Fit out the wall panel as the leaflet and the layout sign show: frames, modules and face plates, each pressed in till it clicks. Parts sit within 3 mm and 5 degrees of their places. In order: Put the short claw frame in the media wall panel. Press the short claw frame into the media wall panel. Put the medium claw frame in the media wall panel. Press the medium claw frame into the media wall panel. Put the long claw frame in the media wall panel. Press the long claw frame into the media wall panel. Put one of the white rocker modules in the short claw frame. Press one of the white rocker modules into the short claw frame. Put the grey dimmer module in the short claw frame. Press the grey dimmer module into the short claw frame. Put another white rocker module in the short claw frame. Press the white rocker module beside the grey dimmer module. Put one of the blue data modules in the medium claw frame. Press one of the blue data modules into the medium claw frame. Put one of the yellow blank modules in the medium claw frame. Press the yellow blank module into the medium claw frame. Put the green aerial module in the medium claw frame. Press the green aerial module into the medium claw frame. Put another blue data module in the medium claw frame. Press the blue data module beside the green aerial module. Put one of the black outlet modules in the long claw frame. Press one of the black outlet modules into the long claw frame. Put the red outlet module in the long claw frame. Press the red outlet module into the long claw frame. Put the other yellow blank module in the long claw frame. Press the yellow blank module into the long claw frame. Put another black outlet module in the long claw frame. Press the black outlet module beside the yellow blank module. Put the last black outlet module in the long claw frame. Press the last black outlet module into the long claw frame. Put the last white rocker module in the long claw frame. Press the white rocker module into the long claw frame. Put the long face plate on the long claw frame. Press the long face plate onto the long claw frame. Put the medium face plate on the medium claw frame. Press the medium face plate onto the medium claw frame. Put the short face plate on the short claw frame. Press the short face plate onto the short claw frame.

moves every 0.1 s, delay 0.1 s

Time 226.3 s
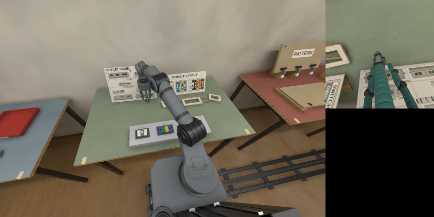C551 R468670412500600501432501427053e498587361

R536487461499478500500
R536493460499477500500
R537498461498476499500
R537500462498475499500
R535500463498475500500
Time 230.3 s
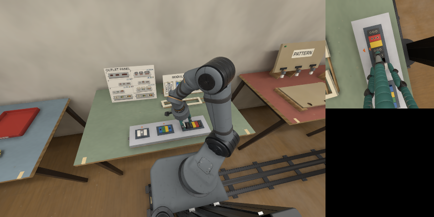C551 R541667347533594505560484422052e540549319

R508496501
R508500501
R505502501
hold
hold
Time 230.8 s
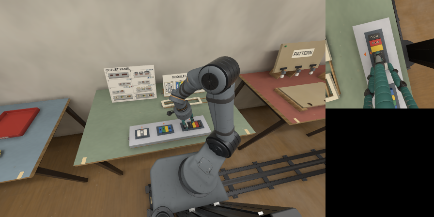C551 R545666348533594505560483421052e542548318

hold
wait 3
R499500500500500499500
R499502500
R499504500
R500505500
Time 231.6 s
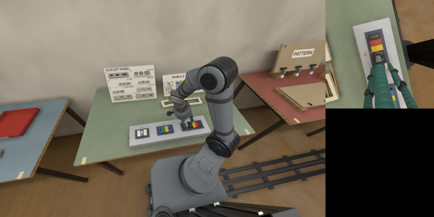C551 R545666348534594505559482421052e541548318

R500505500
R500506499
R499506500
R499505500e500504501
R499505500e500505501
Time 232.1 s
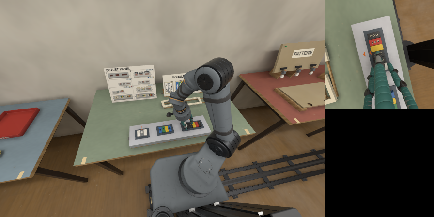C551 R545669347535594505559482421052e539550320

R499505500
R499503500
R499501500
hold
hold
R499500500500500501510
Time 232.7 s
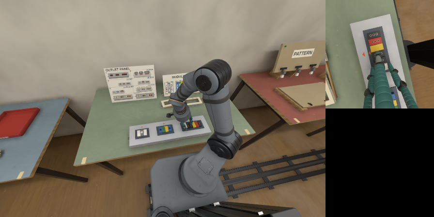C551 R544671347535594505559482421052e539551320

R499500500500500501508
hold
hold
hold
hold
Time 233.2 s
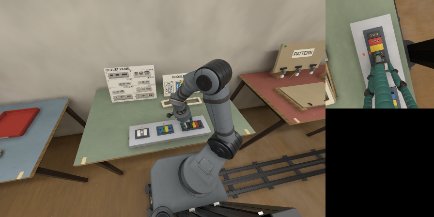C551 R544671347534594505559483421052e539551320

hold
hold
R501499500
R501493500
R501490500
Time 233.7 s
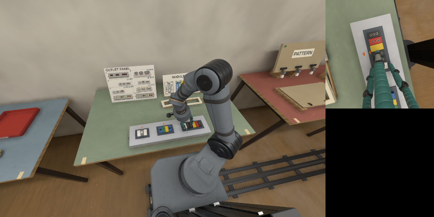C551 R544670348534594505560483421060e540551320

hold
R500499500
R500500500500500499466
hold
hold
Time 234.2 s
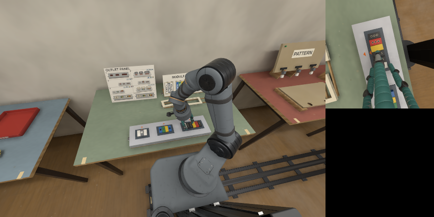C551 R545668347534594505560483422056e541550319

hold
hold
hold
hold
R500503500
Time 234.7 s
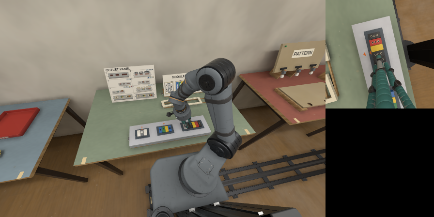C551 R545668348534594505559483421026e541550319

R500508500
R501511500
R501512500
R502512500
R502513501499500500500
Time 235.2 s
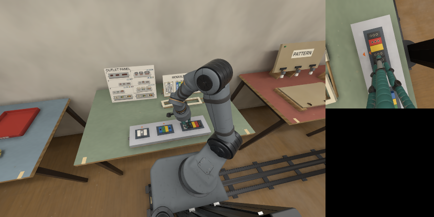C550 R544670348534594506559483421026e540551321

hold
hold
R502500501
R503488504
R508481519500500500500
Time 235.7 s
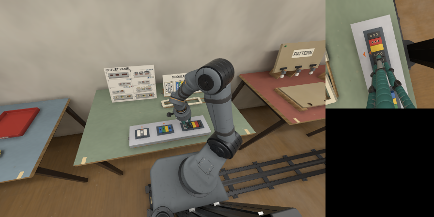C551 R545669348534594505559483421026e540550319

R513482535500500501540
R518490549500500501540
R520498557500500501540
R521501559500500501540
R521501559501499502540
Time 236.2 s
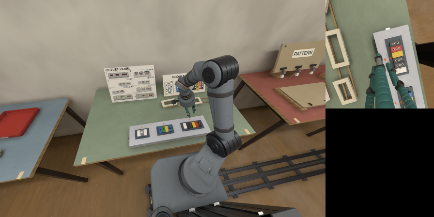C551 R554663371531595504559483421044e547551327

R520500559501499502540
R521500559501499502540
R521501559502499502540
R521502558502500502536
R520508553
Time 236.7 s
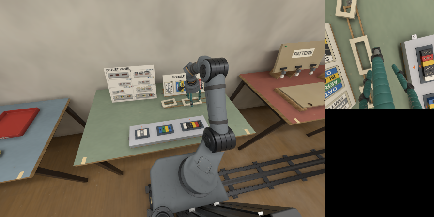C551 R566663402527596503561486422089e552562347

R518515546501499500500
R514520531501499500500
R509520515
R504512505
R501504501502500500500
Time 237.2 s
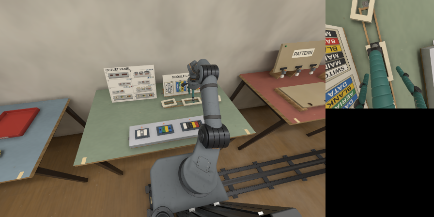C551 R574672419525597503561487422111e555577362

R499501500
hold
hold
hold
R502511501
R504522502
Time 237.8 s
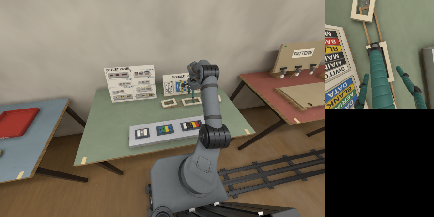C551 R574672419525597505561488422111e555577362

R505526502
R505522502
R504513501
hold
hold
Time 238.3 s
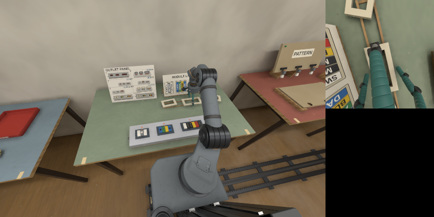C551 R576683420525597504561488422111e557584365

R499500499500499500479
hold
R500500500
hold
hold
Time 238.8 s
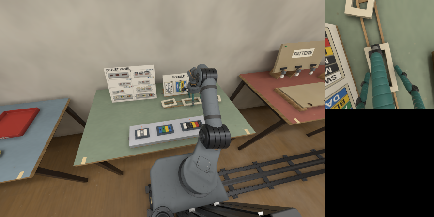C551 R576683420525597505562488422099e557583365

hold
hold
hold
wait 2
R500488500
R500475498e502488492
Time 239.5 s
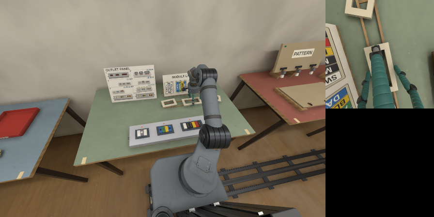C551 R576683420525597505561488422095e557583365

R498464489
R496460477
R493466462499501500500
R490476450
R489486443
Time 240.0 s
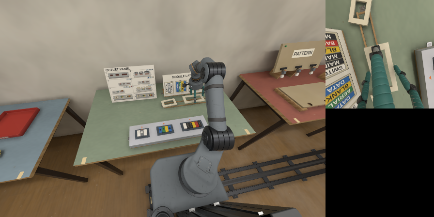C551 R574666410526597506561488422095e557568353

R489494441
R489499441
R489501441
R489501440
R489500441
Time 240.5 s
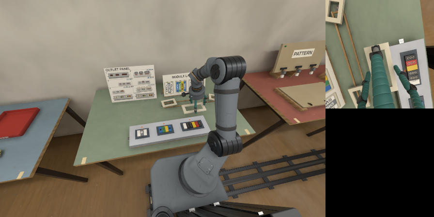C551 R568662379526596506561488422095e557552331

R490500445498501501500
R491501451
R493504464
R495507477
R498505489
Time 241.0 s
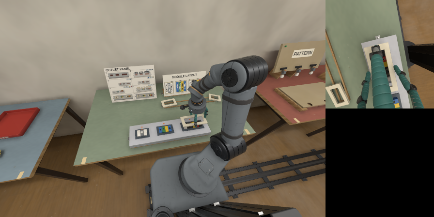C551 R563662353526597505561488421095e557545315

hold
hold
hold
R498504502495500498500
R496508503491500496500e488511524
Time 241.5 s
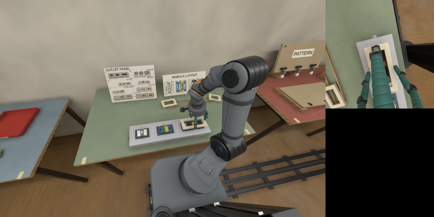C551 R562663350525597504561487421095e557545314

R496511505491500496500
R498511503493499497500
R499508501
R500506500
R501503500500500500500
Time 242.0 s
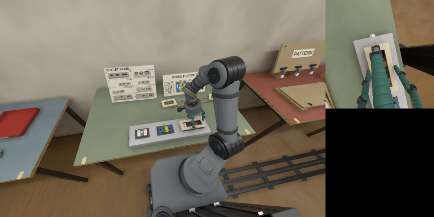C551 R561669351530595490560473425095e551551326

R503501500
R503500500
R503500500
R502502499500500502500
R501503499500500503500
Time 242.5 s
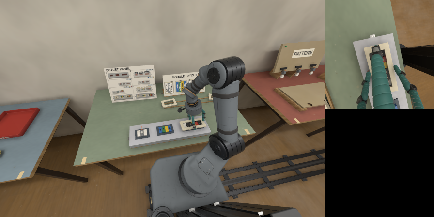C551 R562669351530595490560473424095e552551326

R501502498500500503500
R500501496
R500501496503500500500
R500501497506500501500
R500501497506500501500
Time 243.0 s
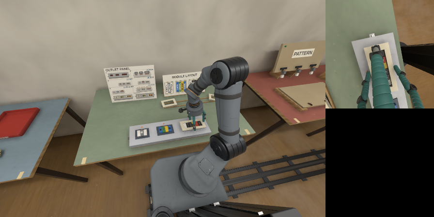C551 R562671350527596493560478424095e554551324

R500502498506500501500
R499503499505500501500
R499504500504500501500
R499503500502500501500
hold
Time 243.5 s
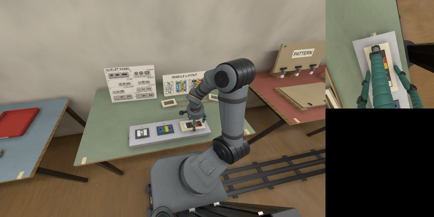C551 R562672350525597504561488421095e555550320

hold
hold
hold
R500500500500500500510
R500500500500500500507
hold
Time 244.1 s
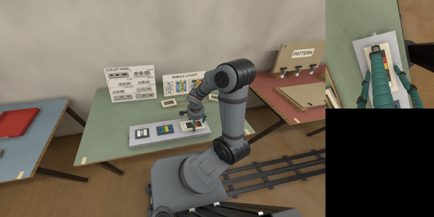C551 R562672350525597505561488421098e555550319

hold
R500499500
R498492500500500495500
R496487500501500490500
R496490501501499492500
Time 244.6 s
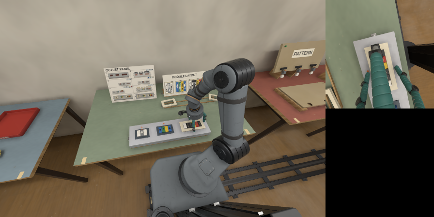C551 R561670350529596505560485421102e553549319

hold
hold
R501500499500500500460
hold
R500500500
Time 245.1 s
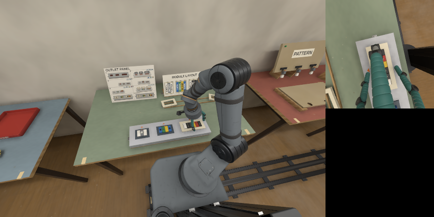C551 R561668350534594506560483422099e551549318

hold
hold
hold
hold
hold
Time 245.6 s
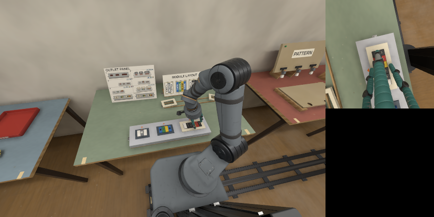C551 R561668350534594506560483422063e551549319

R500501500
R500505500
R500509500
R501510500
R501512500
R501512500499500500500
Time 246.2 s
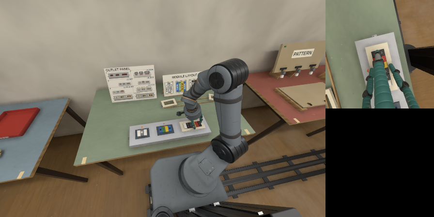C551 R561670350534594506560483421063e550550320

hold
hold
R501498501
R499486504
R489480518
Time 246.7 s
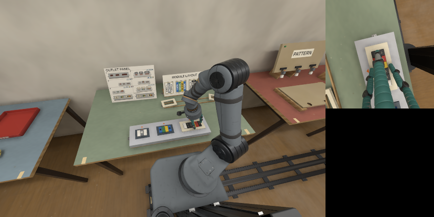C551 R561670350533594505560484422062e551550320

R477482532500499500540
R468491546499498501540
R465498552498498501540
R464501552499498501540
R464501552500498501537
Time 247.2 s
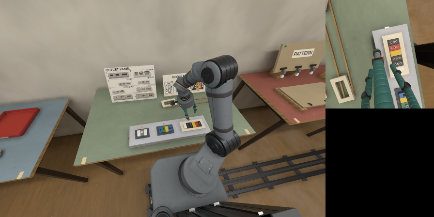C551 R549663369532595503561482423075e544551329

R464500552500498502500
R464500553499498502500
R464501553500498501500
R464502552500498501500
R468508549500498502500
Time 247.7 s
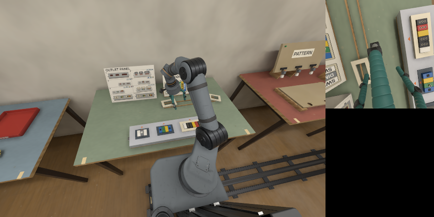C551 R529663398529596501564482426112e529564349

R475515544
R488520529501498501500
R498521513
R503513504
R502504501
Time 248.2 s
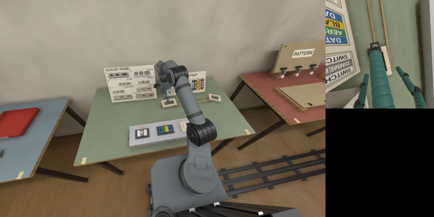C551 R519672416527596500567482428112e519580364

hold
hold
R503511500
R506522501
R507525501e505516505
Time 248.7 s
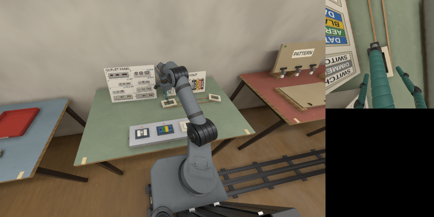C551 R520674416527596502567483428112e520581364

R505522501
R503513500
hold
R500500499
R501500500500500500479
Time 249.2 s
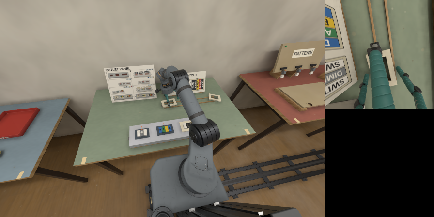C551 R522683416527596502567483428112e521586366

hold
hold
hold
hold
hold
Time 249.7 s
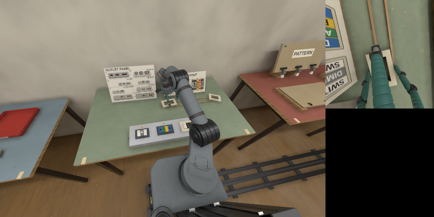C551 R522683416527596502567483428096e522586366

hold
R500500500500500500495
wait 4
R500488500
R499474497
R498463487500501500500
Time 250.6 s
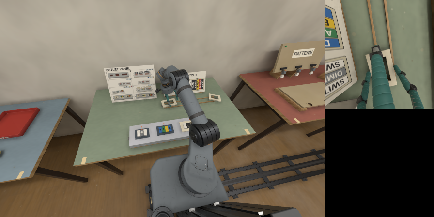C551 R522681416527596502567483428095e522585365

R497459474
R495465459500502500500
R493476447500502500500
R493487440500502500500
R493495439500502501500
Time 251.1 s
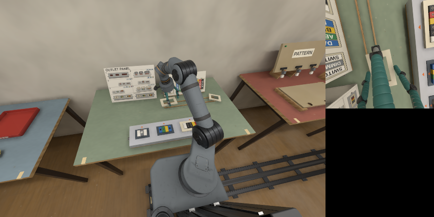C551 R520663400526596503566485426095e524566350

R492499438500502501500
R492500437499503501500
R491501437499503500500
R492501438500502500500e503488466
R492501441e503489468
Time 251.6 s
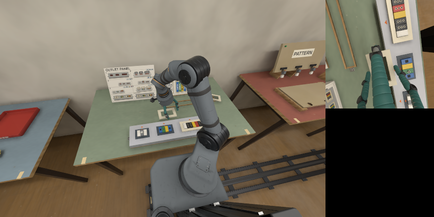C551 R515662367525597505563487423095e527553330

R494501447499502501500e503492474
R495503462
R497505476
R498505488
hold
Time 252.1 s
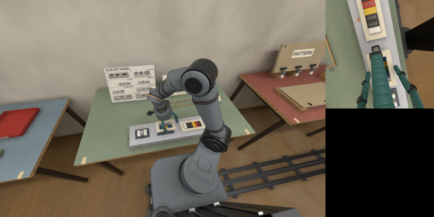C551 R512663343525597505562488422095e528549317

hold
hold
R498503502495500497500
R497507503490501495500
R496511504490501494500
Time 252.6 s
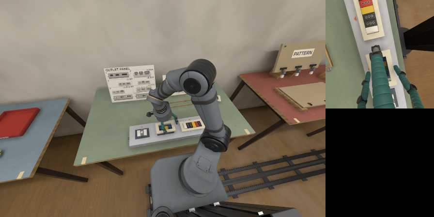C551 R511664342526596501561484422095e525550319

R497512502493500496500
R499510500497500498500
R501506499499500500500
R502503500
R503501500
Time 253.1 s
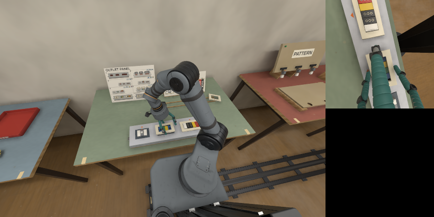C551 R510669343532594490559471425095e518556327

R502500500
R502500500500500501500
R502502500499500503500
R502503499499500505500
R501502497
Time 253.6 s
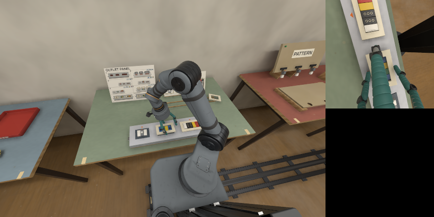C551 R511670343530595489560473425095e520556326

R500501496501500501500
R500501497503500501500
R500502496505500501500
R500502497506500501500
R500502497506500501500
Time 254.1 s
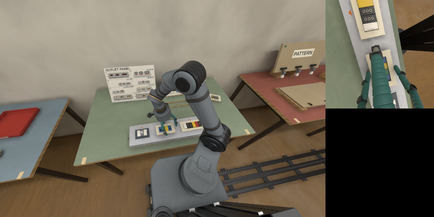C551 R511671342526597495561480423095e523554323

R500503499505500501500
R500504500504500501500
R500503500
hold
hold
